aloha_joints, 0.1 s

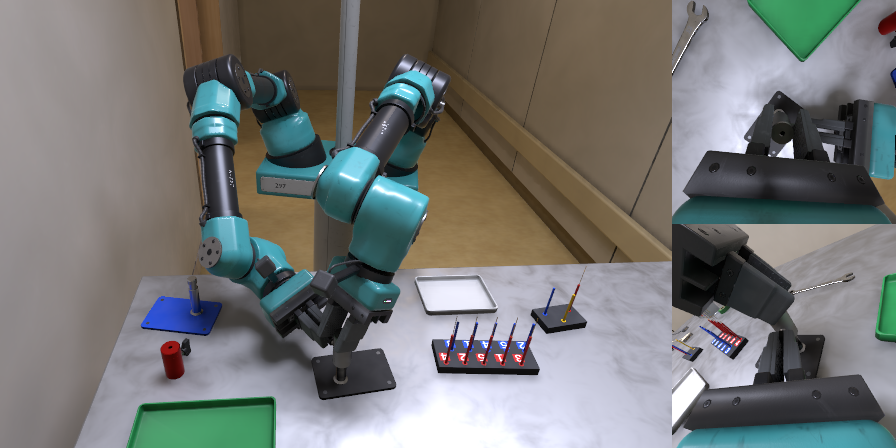R joints -7 68 62 109 37 54, 854 72 65, 67 74 -12, 68 -67 -29, 5. L joints -11 66 41 -6 54 -33, 892 98 103, 33 -31 -89, -68 -73 0, 26. Camera 1372 140 589, -84 -9 -53, -13 99 4
[-0.195, 1.157, 0.713, -0.100, 0.949, -0.568, 0.28, -0.122, 1.181, 1.082, 1.903, 0.640, 0.947, 0.05]

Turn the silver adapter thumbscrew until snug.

[-0.195, 1.159, 0.715, -0.102, 0.946, -0.560, 0.00, -0.122, 1.181, 1.085, 1.918, 0.638, 1.325, 0.00]
